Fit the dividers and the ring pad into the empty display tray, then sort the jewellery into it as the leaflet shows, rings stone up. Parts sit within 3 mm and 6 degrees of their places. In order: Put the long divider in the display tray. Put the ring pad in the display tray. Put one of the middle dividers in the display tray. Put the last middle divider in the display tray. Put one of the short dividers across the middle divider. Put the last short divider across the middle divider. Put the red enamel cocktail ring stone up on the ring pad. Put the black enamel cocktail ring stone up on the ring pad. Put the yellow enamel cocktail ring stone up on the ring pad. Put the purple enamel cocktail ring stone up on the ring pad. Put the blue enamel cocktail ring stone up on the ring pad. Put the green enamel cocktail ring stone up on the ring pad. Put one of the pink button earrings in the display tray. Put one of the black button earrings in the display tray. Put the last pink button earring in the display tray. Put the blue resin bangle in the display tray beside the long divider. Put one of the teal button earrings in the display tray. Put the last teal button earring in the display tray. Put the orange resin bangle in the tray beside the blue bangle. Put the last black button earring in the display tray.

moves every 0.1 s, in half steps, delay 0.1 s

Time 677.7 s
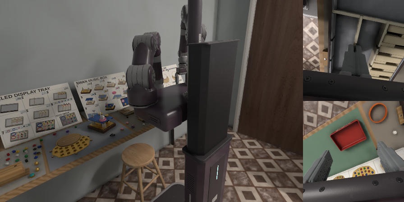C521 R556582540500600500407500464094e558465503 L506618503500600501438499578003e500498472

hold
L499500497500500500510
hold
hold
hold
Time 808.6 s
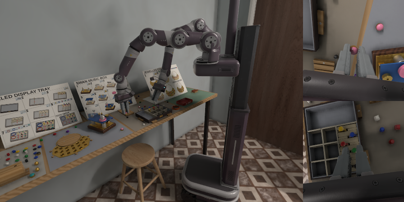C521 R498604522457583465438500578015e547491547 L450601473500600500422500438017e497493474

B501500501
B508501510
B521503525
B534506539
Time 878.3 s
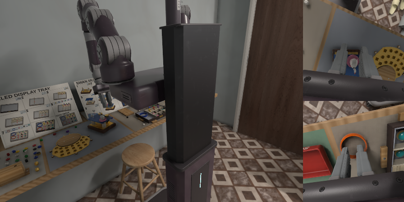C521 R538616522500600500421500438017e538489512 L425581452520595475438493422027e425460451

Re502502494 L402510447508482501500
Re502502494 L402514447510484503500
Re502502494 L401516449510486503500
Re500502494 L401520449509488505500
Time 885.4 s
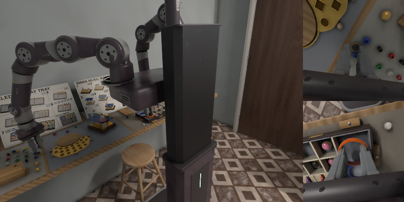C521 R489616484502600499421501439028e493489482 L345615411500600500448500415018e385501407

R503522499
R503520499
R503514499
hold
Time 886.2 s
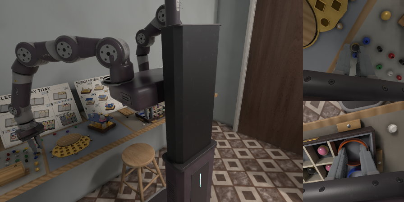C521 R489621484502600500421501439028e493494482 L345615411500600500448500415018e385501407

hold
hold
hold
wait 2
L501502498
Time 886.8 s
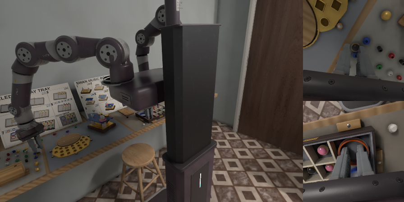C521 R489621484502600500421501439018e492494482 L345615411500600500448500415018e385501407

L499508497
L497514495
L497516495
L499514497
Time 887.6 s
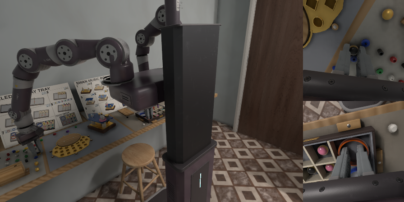C521 R489621484502600499421501439018e492494482 L344620410500600500448500415018e385506407

L502500501500500500491
L502500501500500500491
L503500499500500500491
hold
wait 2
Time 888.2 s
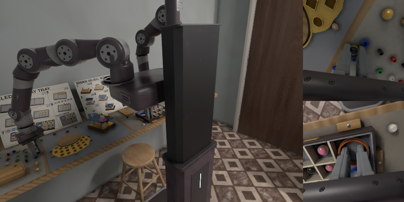C521 R489621484502600499421501439018e492494482 L344620410500600500448500415017e385507407

R503486499 L508478502
R504470499 L515456505
R514454509499502502500 L533436515499498496500
R529444520499504502500 L556426527499494489500
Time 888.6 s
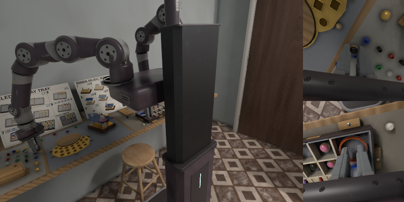C521 R489615485502600499420501440018e495488482 L347612412501600500449500414017e386497408

R549446537500508500500 L577426536496494486500
R567454547500512500500 L589434542496494486500
R577462555500514500500 L593444545494494485500
R581466554500516500500e547464568 L597450544495494484500e515470524
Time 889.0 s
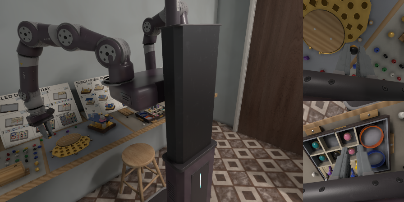C521 R502605495501600499416500446018e507478490 L364599420509600497453502412017e391480416

R584466553503516499500 L599454545494496485500
R584466551503516499500 L600458548493498489500
R586466553501516498500 L603462546491500489500
R586466551500516500500 L605464547490502491500
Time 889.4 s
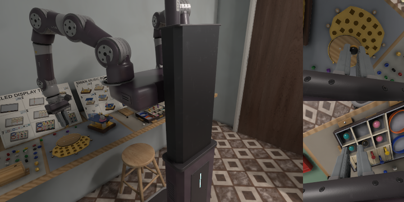C521 R519597507501600499410500456018e521470502 L385590431518598492455501411017e400470426

R585468549500516500500 L601468546490506492500
R585466549503516499500 L601472546492508493500
R586466547503516499500 L600476548491512495500
R582470544501514498500 L596480546490514497500
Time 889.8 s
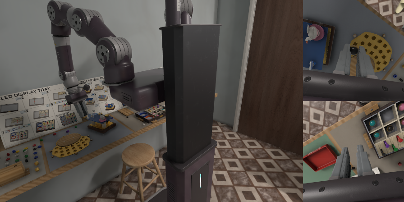C521 R537589518500600500406500467018e538463506 L406584441520597484449496414017e412463439

R572474536501512498500 L584486538494512498500
R563476533501512498500 L570490531496512499500
R554476528500510500500 L561492526496512501500
R545478523500508500500 L560494528497512501500
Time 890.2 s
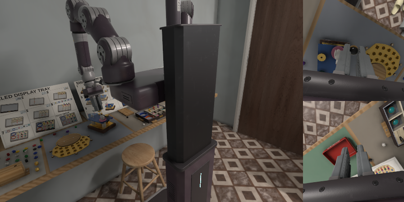C521 R550584525500600500403499475018e548459507 L422582449518596477441492419017e424461448

R536484518501506498500 L563496531497512501500
R531488514501504498500 L565498532497514503500
R523492507501504498500 L574500537499516504500
L587502543500520506500
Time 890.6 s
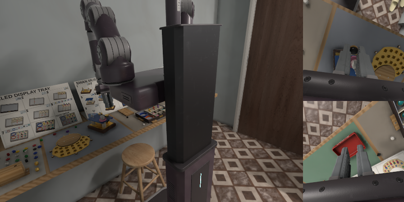C521 R557582529500600500402500479018e552458506 L437582457512596473433488426017e438460457

L592506547504520508500
L595510550506518506500
L596514553507516504500
Re522476587 L596518553509516505500
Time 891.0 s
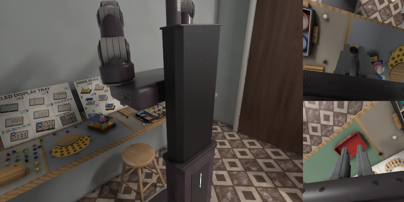C521 R557582529501600500402500479018e552458506 L457584468502597475425485436017e458462464

Re522476587 L596522553511512504500
L596524553512510502500
Re522478587 L594528552514506502500
Re522478587 L594530552515504501500
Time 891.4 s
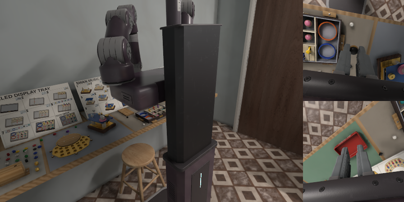C521 R557582529501600500402501479018e551458506 L478590480497598482420487441017e476468467

Re522478587 L594536552515502499500
Re522478587 L594542552516500497500
L591548549516498497500
L587552548516496495500
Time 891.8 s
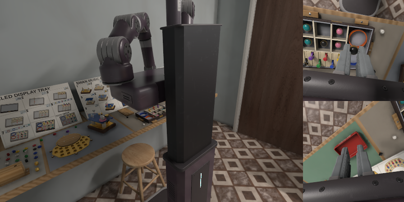C521 R557582529501600500402501479018e551458506 L498599492497600492420493440017e490478469

L575554541515496494500
L557556531512496496500
Re524478588 L536548518
Re524478588 L516536508
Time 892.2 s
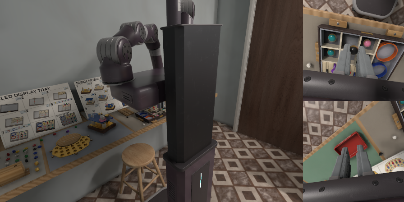C521 R557582529500600500402500479018e551458506 L510610499499600499422499438017e497491470

Re524478588 L504522501
Re524478588 L501508498503500499500
Re524478588
R501498498
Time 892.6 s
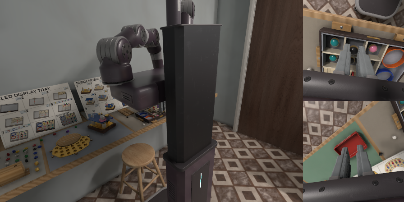C521 R557582529500600500402500479018e551458506 L511613499500600500422500438017e498494470

hold
hold
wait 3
R496496494 L497498495
Re520476587
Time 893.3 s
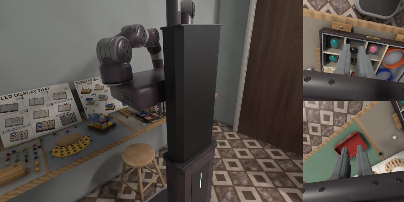C521 R557582529500600500402500479018e551458506 L511613499500600500422500438017e498494470

Re522476587
hold
hold
L499506497
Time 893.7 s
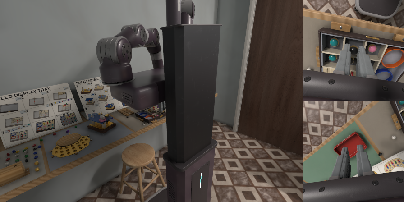C521 R557582529500600500402500479018e551458506 L511613499500600500422500438017e498494470

L497514497
L497516497
L499516497503500499500
L499516497
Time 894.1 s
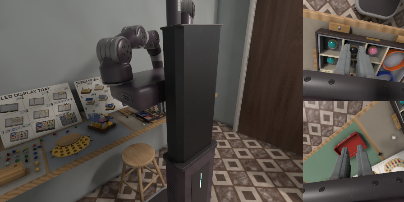C521 R557582529500600500402500479018e551458506 L510617499500600501422500438017e498497470

L501514498
L499508497
L499502496
hold
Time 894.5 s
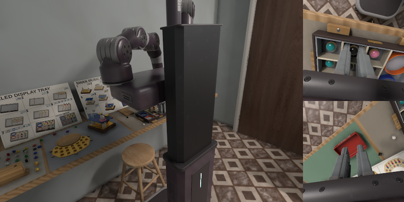C521 R557582529500600500402500479018e551458506 L510619499500600501422501438017e498499470

hold
L499498497500500500510
L499498497500500500504
hold
L499494497
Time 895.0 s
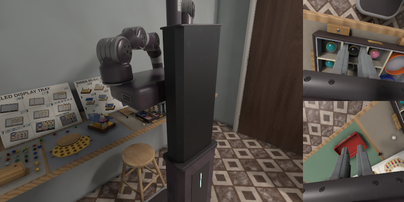C521 R557582529500600500402500479018e551458506 L510619499500600501422501438021e498499470

L501492498
L501494498
hold
L499498497
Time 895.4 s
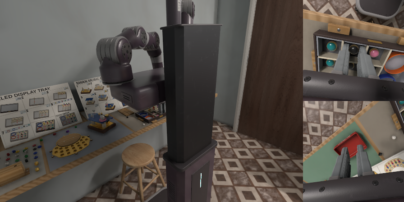C521 R557581529500600500402500479018e551458506 L510618499500600501422501438021e498498470

hold
hold
R499498497500500500540 L499496497500500500496
R499498497500500500540 L499492497
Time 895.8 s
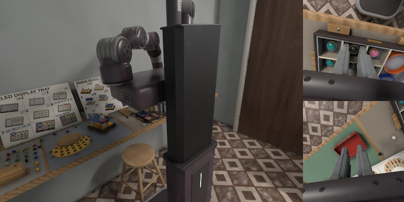C521 R557582529500600500402500479020e551458506 L510618499500600501422501438017e498498470

R501498498500500500540 L501482498
R501498498500500500540 L500468500500502500500
R499498497500500500534 L501444504504508501500
L501424509507514504500
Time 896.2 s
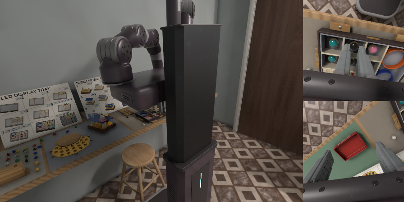C521 R557582529500600500402500479094e551458506 L510611499500600502420501440017e498491469

L503410516510522508500
L504408520512530508540
L504422520510528508540
L504444514508520509540
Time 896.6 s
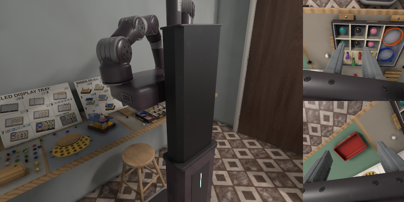C521 R557582529500600500402500479094e551458506 L511593504496599511410501456057e498476465

L502470507504512506537
hold
hold
hold
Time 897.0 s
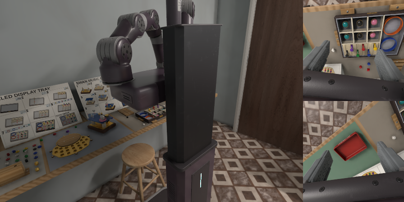C521 R557582529500600500402500479094e551458506 L512589505494599513408500460094e498474463

L499498497
hold
hold
hold
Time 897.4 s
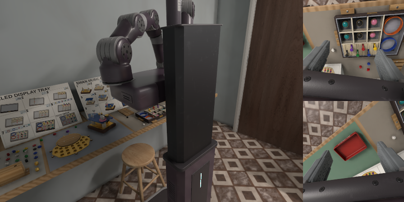C521 R557582529500600500402500479094e551458506 L511589505494599513408500460094e498474463

hold
hold
hold
hold
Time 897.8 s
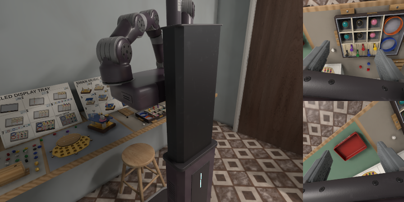C521 R557582529500600500402500479094e551458506 L511589505494599513408500460094e498474463

done
